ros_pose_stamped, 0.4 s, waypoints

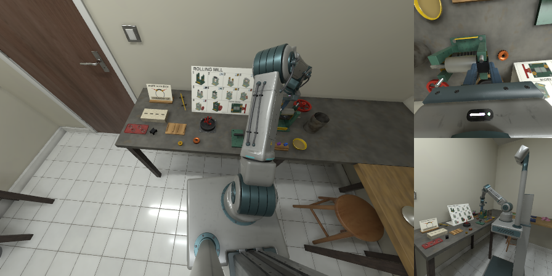R 551 -335 962, -2 0 -100, 16 99 -1, 28. Base. Camera -8 144 1565, 53 -4 -85, -8 -100 0
pose: {position: {x: 0.5507, y: -0.3351, z: 0.9620}, orientation: {x: -0.080, y: -0.997, z: 0.003, w: 0.009}}
gripper: {position: 0.0277}
base: {forward: 0.0000, left: 0.0000, turn_left: 0.000}

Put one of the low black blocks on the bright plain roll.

pose: {position: {x: 0.5508, y: -0.3342, z: 0.9619}, orientation: {x: -0.080, y: -0.997, z: -0.001, w: 0.009}}
gripper: {position: 0.0407}
